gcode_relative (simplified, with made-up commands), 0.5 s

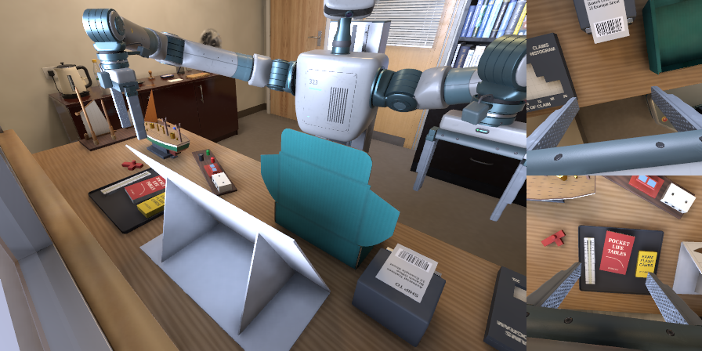R 671 -362 213, 0 0 -100, 22 98 0, 114. L 468 430 165, 0 0 -100, -20 -98 0, 128. Base. Camera 1050 365 492, -70 -49 -52, -57 82 -1

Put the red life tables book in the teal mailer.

T1 G91 G1 X1.3 Y6.2 Z-106.6 A0.0 B0.3 C-2.6 S105.0
